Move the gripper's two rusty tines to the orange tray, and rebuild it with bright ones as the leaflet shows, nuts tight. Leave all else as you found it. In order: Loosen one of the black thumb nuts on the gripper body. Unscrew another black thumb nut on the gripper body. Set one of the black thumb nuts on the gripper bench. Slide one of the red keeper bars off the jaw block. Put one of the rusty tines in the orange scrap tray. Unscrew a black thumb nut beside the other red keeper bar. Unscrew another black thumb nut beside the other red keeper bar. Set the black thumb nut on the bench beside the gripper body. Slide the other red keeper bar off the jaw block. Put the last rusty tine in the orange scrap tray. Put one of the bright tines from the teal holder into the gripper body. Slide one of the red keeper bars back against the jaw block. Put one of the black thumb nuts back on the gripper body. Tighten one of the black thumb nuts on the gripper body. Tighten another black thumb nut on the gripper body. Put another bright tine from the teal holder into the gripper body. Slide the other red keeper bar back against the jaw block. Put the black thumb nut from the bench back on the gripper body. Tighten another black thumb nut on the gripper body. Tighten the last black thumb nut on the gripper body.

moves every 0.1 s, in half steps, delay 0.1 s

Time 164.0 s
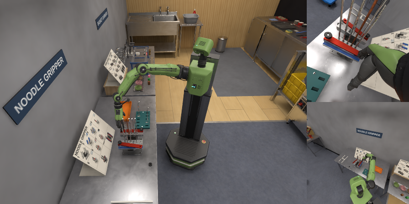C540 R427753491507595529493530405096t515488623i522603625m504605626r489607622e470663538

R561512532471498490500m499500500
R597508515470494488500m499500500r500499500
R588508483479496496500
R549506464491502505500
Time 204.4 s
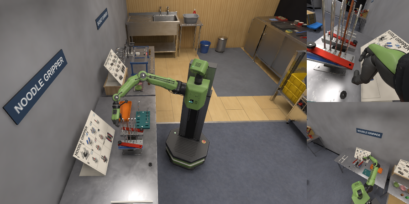C540 R422756489520594474473480406020t517522607i517572607m506543574r490540566e469694568

R472498535466516490500
R483500519478510494500
R492500510489506497500
hold
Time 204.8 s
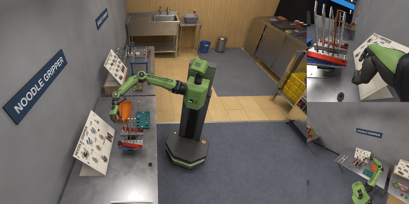C540 R419756492521589459466468412020t517522607i517572607m506543574r490540566e467703579

hold
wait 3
R500496500
R500488500e500488500
R502480499e500480500
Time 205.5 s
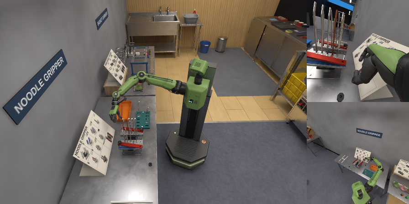C540 R419755492521589459465468412020t517522607i517572607m506543574r490540566e467702580

R503472501e500472500
R501468502e500468500
R500460500e500460500
R500454500e500456500
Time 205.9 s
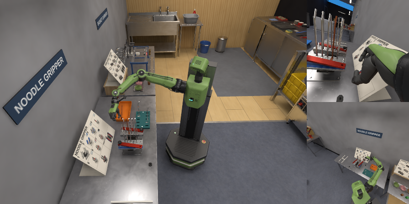C540 R419749492521589459465468412020t517522607i517572607m506543574r490540566e467695580

R502446499e501450497
R502438499e501448497
R502442499e501448497
R501448502e500452500
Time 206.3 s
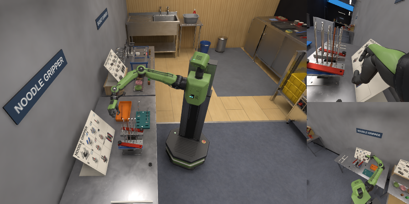C540 R419738492521589459466468412020t517522607i517572607m506543574r490540566e467685579

R501454502e500454500
R501452502e500454500
R503452501e500452500
R503452501e500452500
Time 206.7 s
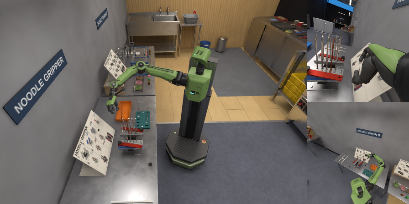C540 R419728492522589459466468412020t517522607i517572607m506543574r490540566e467675579

R503452501e500452500
R503452501e500452500
R503450501e500452500
R501450502e500452500
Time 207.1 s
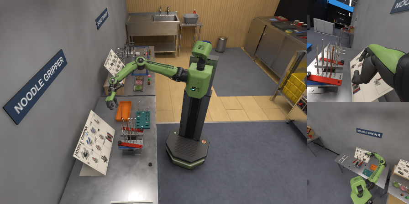C540 R419718492522589459466468412020t517522607i517572607m506543574r490540566e467665579

R501450502e500452500
R503450501e500452500
R503450501e500452500
R502454499e500454500
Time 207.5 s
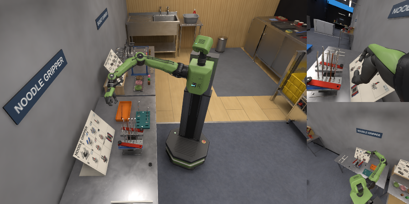C540 R419708492522589459466468412020t517522607i517572607m506543574r490540566e467655579

R501450502e500452500
R503450501e500452500
R501450502e500452500
R503454501e500454500
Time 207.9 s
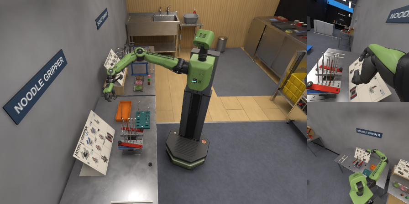C540 R419697492522589459466468412020t517522607i517572607m506543574r490540566e467645579

R501452502e500454500
R503452501e500452500
R502452499e500452500
R502452499e500452500
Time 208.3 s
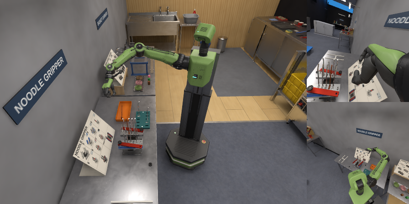C540 R419688492522589459466468412020t517522607i517572607m506543574r490540566e467635579

R501452502e500452500
R501448502e500452500
R501450502e500452500
R503454501e500454500
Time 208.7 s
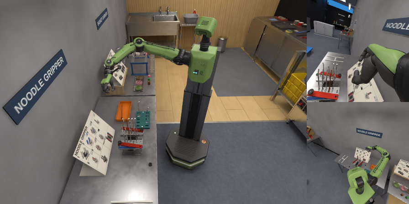C540 R419677492522589459466468412020t517522607i517572607m506543574r490540566e467625579

R503462501e498458501
R502470499e498464501
R500478500e500476500
R500486500e499488498
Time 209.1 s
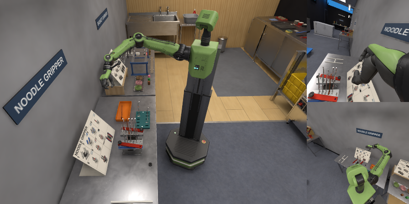C540 R419671492521589459465468412020t517522607i517572607m506543574r490540566e467617580

hold
hold
hold
R509530507488506491500t501508499i501492500
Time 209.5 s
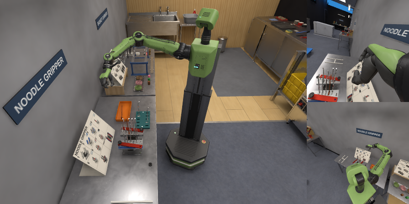C540 R419670492521589459465468412020t517522607i517572607m506543574r490540566e467617580

R519564512475514482500t501512500i501489501
R526596512467522471500t500507500i500496500
R527606507463528469500t500507497i501494497m500500499r500500499
R531614498463532466500t499495500i500496500m500500501r500500501
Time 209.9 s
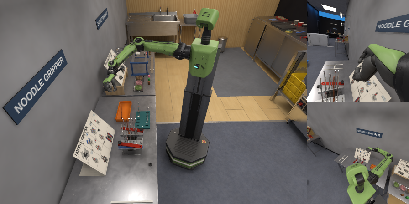C540 R424689493528571435444457429004t517533605i518563606m506543574r490540565e468639592

R537616487465536465500t500498500
R538618478471538464500t500499501m500500501r500500501
R539620472475540461500t500503500
R538620466482540462500t501504498i501495497m500500499r500500499
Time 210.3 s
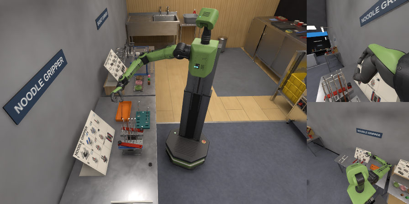C540 R431709489525551418421462453005t517532606i518560608m506543575r490540566e478674596

R539620463487540463500t502515493i503486492m500500497r500500497
R541618459495538464500t500501500i500501500m500501500r499500500
R541614459499536463500r500500501
R539602463504530467500
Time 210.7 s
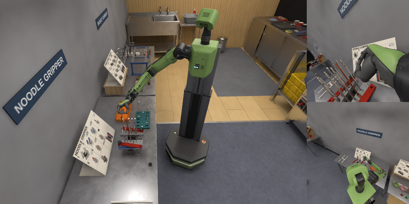C540 R439736480512540409403486481001t518535605i519559607m506544574r490540566e495699587

R534586468507524473500
R523560477507516480500t500499501
R517538485506510487500
R509520495
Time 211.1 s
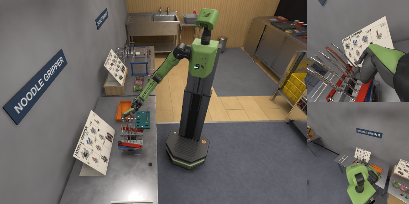C540 R443747475508542410400499491003t517534606i518560608m506544574r490540566e503708579

hold
R501498502500500500500
hold
hold
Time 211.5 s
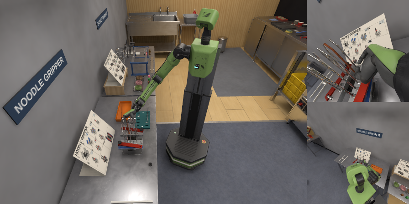C540 R444748475507543410400500492003t517534606i518560608m506544574r490540566e504708579

R500500500
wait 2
R501506486497500499500
R503512473495502499500
R504514467492500498500
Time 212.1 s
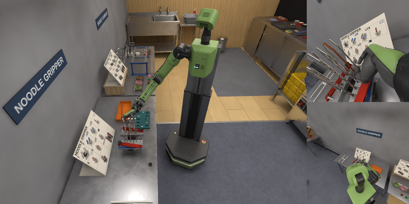C540 R444749473507541409400500492003t517534606i518560608m506544574r490540566e505709576

R503512470493500500500
R503510473495500499500
R503508477496500500500
R502506480496500500500
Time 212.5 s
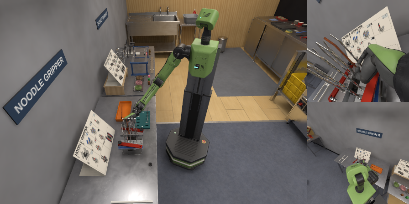C540 R445751467507537407400500492003t517534606i518560608m506544574r490540566e507711569

R501506483496500500500
R500502488
hold
hold
